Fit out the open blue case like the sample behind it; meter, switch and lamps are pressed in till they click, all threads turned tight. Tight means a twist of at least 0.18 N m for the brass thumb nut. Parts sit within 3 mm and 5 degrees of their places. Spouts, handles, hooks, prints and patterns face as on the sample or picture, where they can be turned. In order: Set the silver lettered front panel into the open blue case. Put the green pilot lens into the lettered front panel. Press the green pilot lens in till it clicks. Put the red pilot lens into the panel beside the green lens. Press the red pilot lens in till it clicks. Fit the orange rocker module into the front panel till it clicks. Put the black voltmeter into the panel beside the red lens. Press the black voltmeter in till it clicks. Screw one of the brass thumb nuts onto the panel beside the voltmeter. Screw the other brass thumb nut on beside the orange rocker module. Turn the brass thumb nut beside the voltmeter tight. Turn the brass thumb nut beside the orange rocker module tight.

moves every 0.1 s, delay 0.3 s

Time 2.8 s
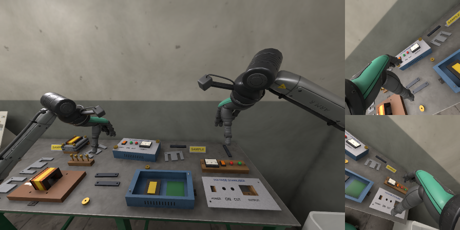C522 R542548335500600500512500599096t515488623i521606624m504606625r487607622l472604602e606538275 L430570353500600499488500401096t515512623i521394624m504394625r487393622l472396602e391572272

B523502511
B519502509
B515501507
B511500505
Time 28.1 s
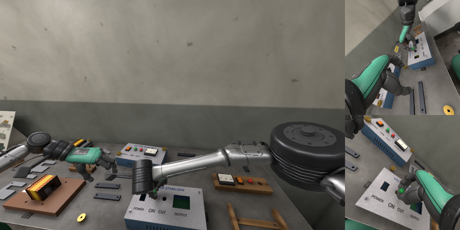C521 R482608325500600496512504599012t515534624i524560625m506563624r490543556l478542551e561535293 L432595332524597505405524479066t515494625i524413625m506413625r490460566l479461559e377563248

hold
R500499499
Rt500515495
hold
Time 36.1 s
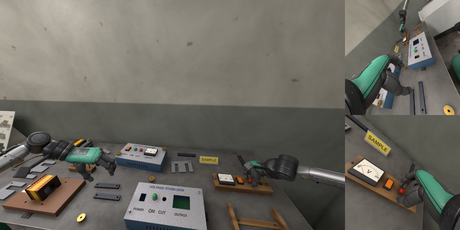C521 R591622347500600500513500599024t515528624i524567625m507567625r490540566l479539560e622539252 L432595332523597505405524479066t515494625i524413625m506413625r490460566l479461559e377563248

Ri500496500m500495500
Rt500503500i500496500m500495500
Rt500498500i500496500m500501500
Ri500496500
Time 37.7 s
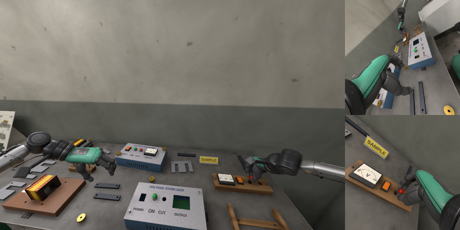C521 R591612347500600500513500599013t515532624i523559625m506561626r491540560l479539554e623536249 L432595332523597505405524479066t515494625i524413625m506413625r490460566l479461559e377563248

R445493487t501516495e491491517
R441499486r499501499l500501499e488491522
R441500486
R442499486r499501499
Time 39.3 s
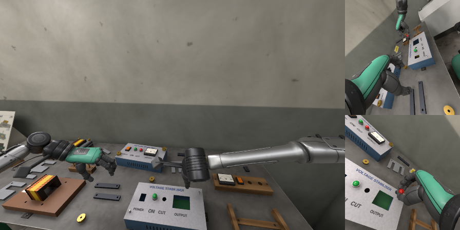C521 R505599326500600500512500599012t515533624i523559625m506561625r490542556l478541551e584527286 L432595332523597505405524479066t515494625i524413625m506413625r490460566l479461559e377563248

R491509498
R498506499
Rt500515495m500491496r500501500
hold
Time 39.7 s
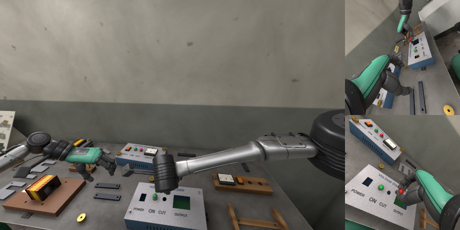C521 R494602323500600500512500599012t515533624i523559625m506561625r490542556l478541551e574529290 L432595332523597505405524479066t515494625i524413625m506413625r490460566l479461559e377563248

hold
hold
R498502501498500499500
R495506501497500499500
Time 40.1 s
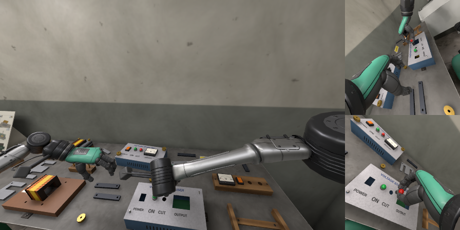C521 R494602323500600500512500599012t515533624i523559625m506561625r490542556l478541551e573529290 L432595332523597505405524479066t515494625i524413625m506413625r490460566l479461559e377563248

R493509501495500498500
R493511501495500498500
R495510501
R498509501
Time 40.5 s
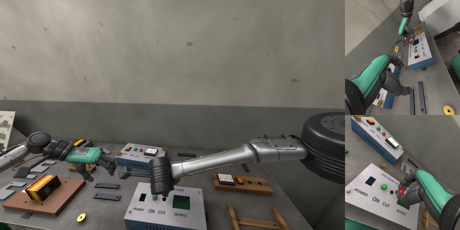C521 R493604323501600497512502599012t515533624i523559625m506561625r490542556l478541551e571530291 L432595332523597505405524479066t515494625i524413625m506413625r490460566l479461559e377563248

R499507500
R500506500
R500504500
hold
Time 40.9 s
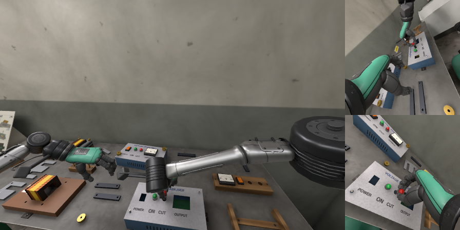C521 R491608323503600494512506599012t515533624i523559625m506561625r490542556l478541551e569532292 L432595332523597505405524479066t515494625i524413625m506413625r490460566l479461559e377563248

hold
hold
R501503499
R501508499
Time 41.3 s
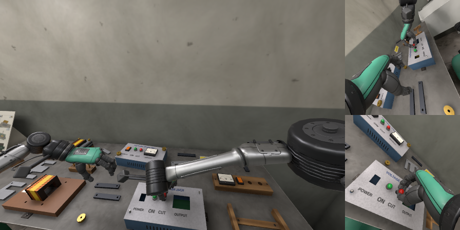C521 R491609323503600494512506599012t515533624i523559625m506561625r490542556l478541551e568533292 L432595332523597505405524479066t515494625i524413625m506413625r490460566l479461559e377563248

R501511499
R500510499
R500506499499500500500
hold
hold
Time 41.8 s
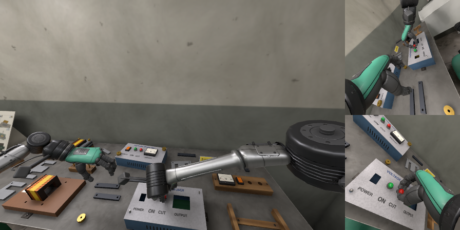C521 R491612323503600494512506599012t515533624i523559625m506561625r490542556l478541551e568535292 L432595332523597505405524478066t515494625i524413625m506413625r490460566l479461559e377563248

R501500499t500511497i500496499m500493497
R500498500t500504499i500499500m500497499
R500497500t500499500i500501500m500501500
R500496499t500499500m500501500
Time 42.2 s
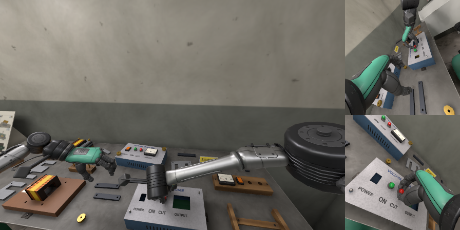C521 R491613323503600493512507599012t514533624i523559625m506561625r490542556l478541551e568535292 L432595332523597505405524479066t515494625i524413625m506413625r490460566l479461559e377563248

R501492499502500501500t500498500i500502500m500502500
R501489500504500502500t500498500i500502500m500502500
R501487507505500502500t500494500i500506500m500506500r500499501l500499501
R501489513504500502500t501492500i500509500m500507500r500499504l501498503
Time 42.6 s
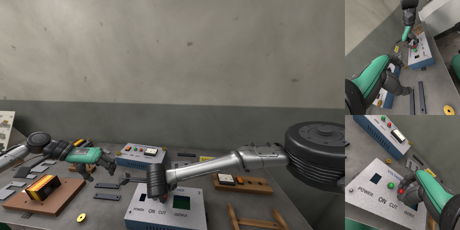C521 R491612323503600493512507599015t514531624i523560625m506563626r490542556l478541551e568534292 L432595332523597505405524479066t515494625i524413625m506413625r490460566l479461559e377563248

R502496516503500501500l500498505
R502505515r500499507l500499503
R502511509l500500502
R501512504r500499505l501500502
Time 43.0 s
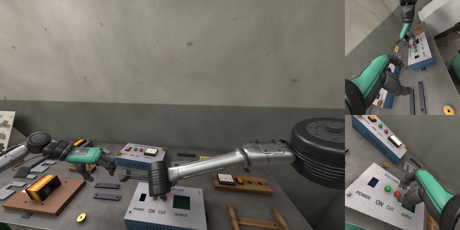C521 R492608328500600499512501599030t515524624i524569625m506570626r490541559l479540554e570532291 L432595332523597505405524479066t515494625i524413625m506413625r490460566l479461559e377563248

R501515500r500500502
R502518500t501502500r500500502
R502518501t502502501l500500502
hold
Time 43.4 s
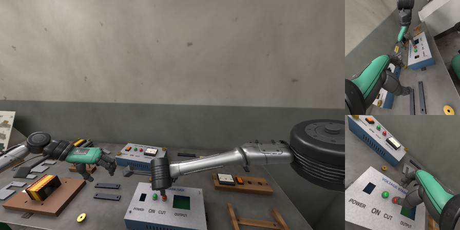C521 R491610331499600500512501599034t514521624i524570625m506571626r490540565l479539556e570534292 L432595332523597505405524479066t515494625i524413625m506413625r490460566l479461559e377563248

Rl500500502
Rt503503501
Rt504503501
R503514500t504496501i500507500m500507499
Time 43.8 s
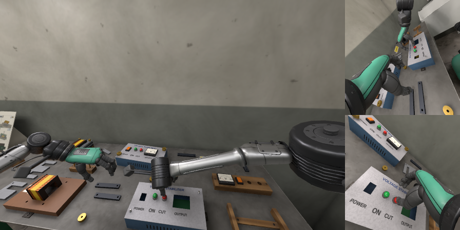C521 R491610331499600498512502599034t513521624i524570625m506571626r490540566l479539559e570534293 L432595332523597505405524479066t515494625i524413625m506413625r490460566l479461559e377563249

R503507500t505495502
R507498501t505494502
R514488503t504494501m500502500
R527484505t502494500
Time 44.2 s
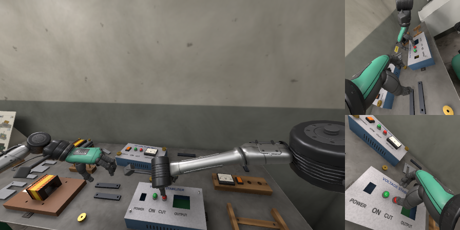C521 R492610331499600498512502599039t515521624i524575625m506576625r490540566l479539559e570534292 L432595332523597505405524479066t515494625i524413625m506413625r490460566l479461559e377563248

R542488507t498499499
R552496509t497501499
R555500511e544493480
R555501512t498501500
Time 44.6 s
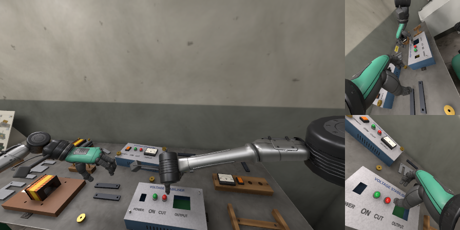C521 R502605332500600500512500599048t518515625i524577625m506578625r490540566l479539559e579530289 L432595332524597505405524479066t515494625i524413625m506413625r490460566l479461559e378563248

R554501512
R554500511
R555500510
R555500511
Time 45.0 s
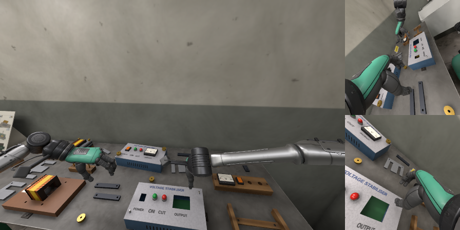C521 R526606337500600500512500599046t515516625i524577625m506578625r490540566l479539559e596529280 L432595332524597505405524478066t515494625i524413625m506413625r490460566l479461559e377563248

R555501511
R554500511
R554500511e521500475
R554500511
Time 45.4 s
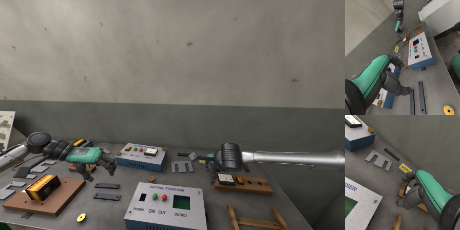C521 R546606342500600500512500599046t515516625i524577625m506578625r490540566l479539559e609530269 L432595332524597505405524479066t515494625i524413625m506413625r490460566l479461559e377563248

R554500511
R550505510
R541512508
R528521505
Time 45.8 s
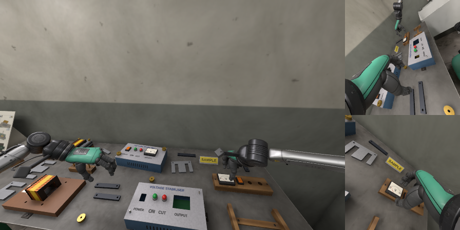C521 R570606347500600499512501599046t515516625i524577625m506578625r490540566l479539559e617531259 L432595332524597505405524479066t515494625i524413625m506413625r490460566l479461559e377563248

R513525503
R503525501
R499522500
R500519500
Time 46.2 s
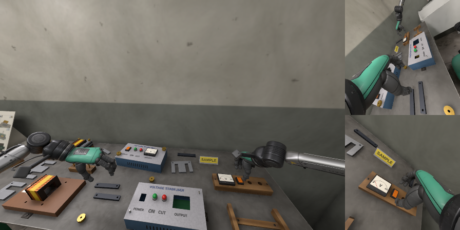C521 R580613349500600499512501599046t515516625i524577625m506578625r490540566l479539559e619534256 L432595332523597505405524479066t515494625i524413625m506413625r490460566l479461559e377563248

R500516500
R500511499
hold
R500501500
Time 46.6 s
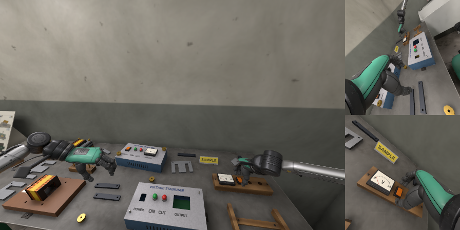C521 R580622349500600499512501599046t515516625i524577625m506578625r490540566l479539559e618538258 L432595332523597505405524479066t515494625i524413625m506413625r490460566l479461559e377563248

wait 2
Rt500503500i500497500m500498500
Rt500505500i500495500m500496500
Rt500505500m500496500
Rt500505500i500495500m500496500
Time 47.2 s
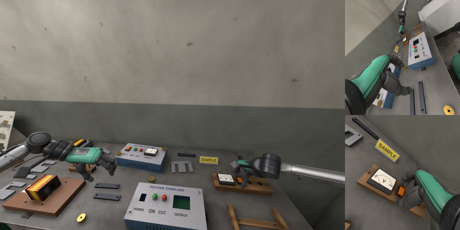C521 R580622349500600499512501599044t515518625i524576625m506577625r490540566l479539559e618538258 L432595332523597505405524479066t515494625i524413625m506413625r490460566l479461559e377563248

Rt500505500i500495500m500496500
Ri500495500m500496500
Rt500505500i500495500m500496500
Rt500500499i500501500m500496500
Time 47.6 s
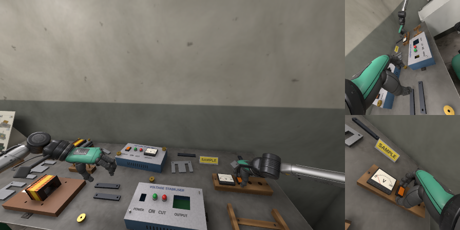C521 R580622349500600499512501599033t515523625i524571625m506572625r490540566l479539559e618538258 L432595332523597505405524479066t515494625i524413625m506413625r490460566l479461559e377563248

Rt500504499i500498500m500499500
Rt501510498i499495499m500497499r500500498l500500499
Rt501516496i499492498m500495498r500500497l501500497
Rt501517496i499492498m500494498
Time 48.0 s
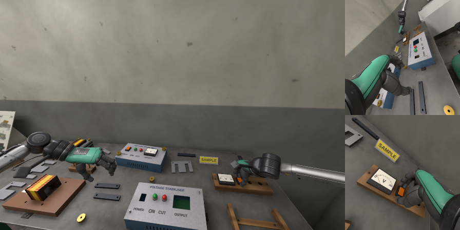C521 R580622349500600499512501599032t515523624i524570626m506570625r490540566l479539559e618538258 L432595332523597505405524479066t515494625i524413625m506413625r490460566l479461559e377563248

R500498500t501517496i499491498m500493498r500500497
R500492500r500500497l501500498
R500483500l500500498e502491496
R500471500t502516496r500500497l500500498e502488495
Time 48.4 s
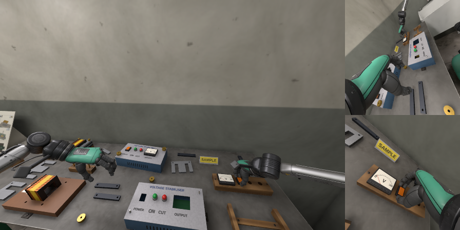C521 R580622349500600499512501599029t515525624i524569626m507570625r490540563l479539556e618538258 L432595332523597505405524479066t515494625i524413625m506413625r490460566l479461559e377563248

R498462499r500500497l500500498e504485491
R488456498
R477460494r500501497l500501498
R462471492
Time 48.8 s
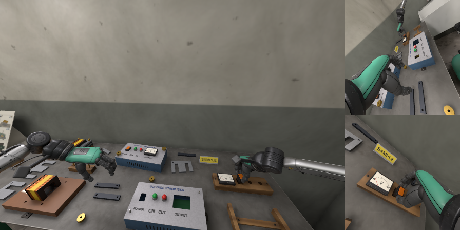C521 R579610348500600500512500599029t515525624i524569626m507570625r490540559l479539554e619534256 L432594332523597505405524479066t515494625i524413625m506413625r490460566l479461559e377562248

R450487489
R444498487
R443500487r499501499l500501499e480492526
R444500488e475491529
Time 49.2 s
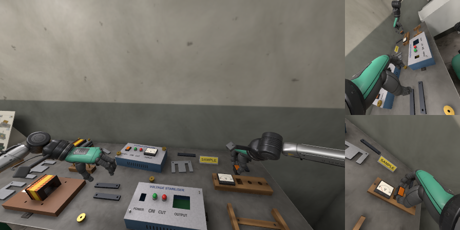C521 R566600345500600500512500599029t515525624i524569626m507570625r490541557l479540552e617529258 L432594332523597505405524479066t515494625i524413625m506413625r490460566l479461559e377563248

R444499488
R444500487r500502499
R443500487
R443500487
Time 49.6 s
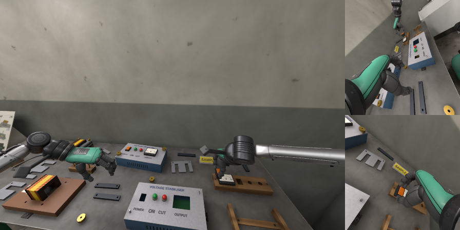C521 R543600340500600500512500599029t515525624i524569626m507570625r490542557l478541551e608526269 L432595332523597505405524479066t515494625i524413625m506413625r490460566l479461559e377563248

R444500487
R444499487
R444500487
R444500487
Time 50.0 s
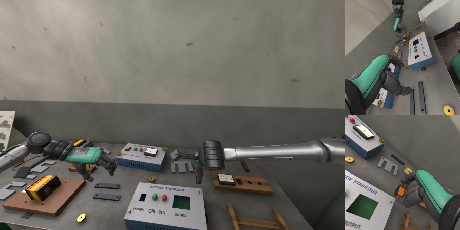C521 R521600335500600500512500599029t515525624i524569626m507569625r490543556l478541551e594526280 L432595332523597505405524479066t515494625i524413625m506413625r490460566l479461559e377563248

R444499488
R444499487e449501514
R445500487
R450501488
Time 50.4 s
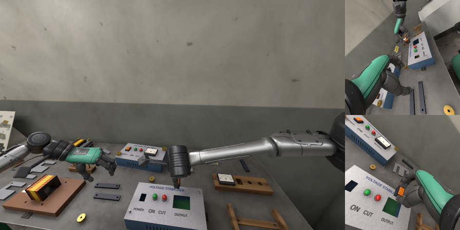C521 R498600330500600500512500599029t515525624i524569626m507569625r490543556l478541551e576527289 L432595332523597505405524479066t515494625i524413625m506413625r490460566l479461559e377563248

R457502490e460513505
R472506493e476516503
R486510496e489516502
R496508499e497509501
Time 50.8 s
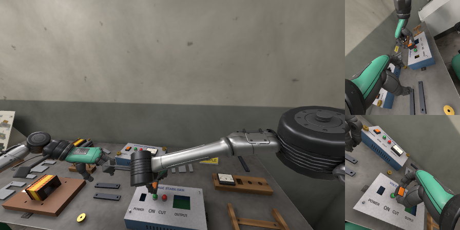C521 R476601325501600499512500599029t515525624i524569626m507569625r490543556l478541551e558529292 L432595332523597505405524479066t515494625i524413625m506413625r490460566l479461559e377563248

Re499506501
R500499501501500500500
hold
R500499500
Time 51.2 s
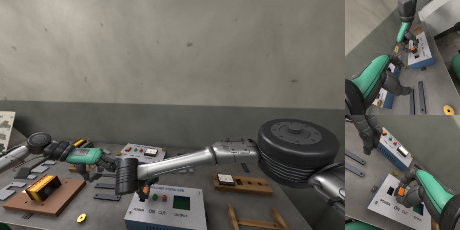C521 R474604324500600500512500599029t515525624i524569626m507569625r490543556l478541551e554534293 L432595332523597505405524478066t515494625i524413625m506413625r490460566l479461559e377563248

hold
hold
R496505501500501501500e498511501
R491509502500502502500e495521501
R490513502499502502500e494524501
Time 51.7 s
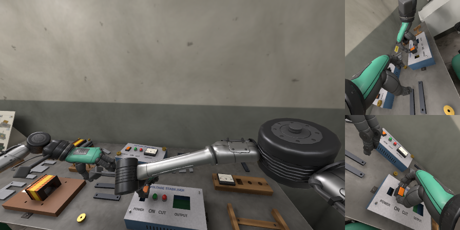C521 R474603324500600500512500599029t515525624i524569626m507569625r490543556l478541551e554533293 L432595332523597505405524479066t515494625i524413625m506413625r490460566l479461559e377563248

R492512502500502502500e495519500
R496512501e498516500
R499508500t503516496m499492497e500513500
hold
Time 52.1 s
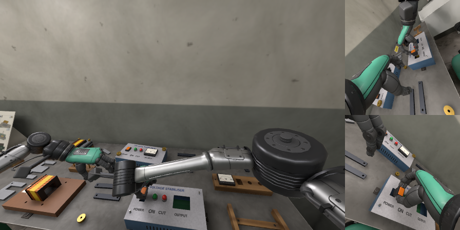C521 R470608325498600500514501599029t515525624i524569626m507569625r490543556l478541551e552541293 L432595332523597505405524478066t515494625i524413625m506413625r490460566l479461559e377563248

hold
hold
R500500500
Rt500516496m500493498
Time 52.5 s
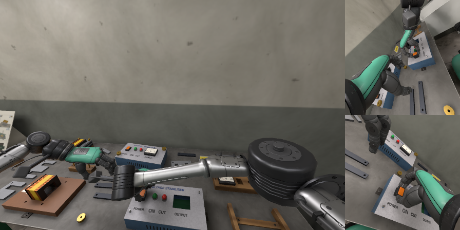C522 R470610325497600500515500599029t516525624i524569626m506569625r490543556l478541551e552544293 L432594332523597505405524479066t515494625i524413625m506413625r490460566l479461559e377562248

R500502499
R500505499e501508499
R500507499e501512499
R500509499e501515498
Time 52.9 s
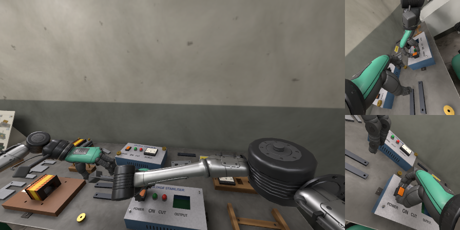C522 R470610325497600500515500599029t516525624i524569626m506569625r490543556l478541551e552544293 L432594332523597505405524479066t515494625i524413625m506413625r490460566l479461559e377562248

R500510499e501512499
hold
hold
hold
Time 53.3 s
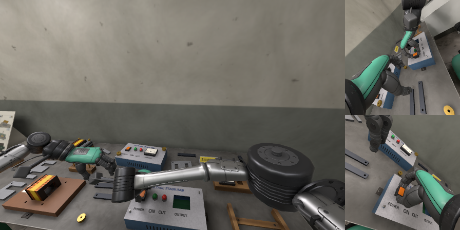C521 R470613325497600501515500599029t515525624i524569626m506569625r490543556l478541551e552549293 L432595332523597505405524479066t515494625i524413625m506413625r490460566l479461559e377563248

hold
R500501499499499500500t501512497i499493498m500495498e501504499
R500499499t500504499i500498499m500498499e501507499
R500498500t500499500i500501500m500501500e501509499
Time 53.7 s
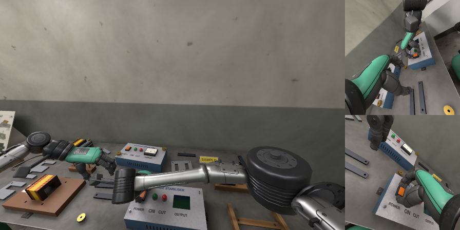C521 R469612325497600501515500599029t515525624i524569626m506569625r490543556l478541551e552549293 L432594332523597505405524479066t515494625i524413625m506413625r490460566l479461559e377563248

R500497500t500499500i500501500m500501500e501508499
R500492500500499499500t500498500i500502500m500502500e500505499
R500489503500498497500t500498500i500502500m500502500e499502499
R501491511500498497500t500494500i500506500m500506500r500499502l500499502e499505499
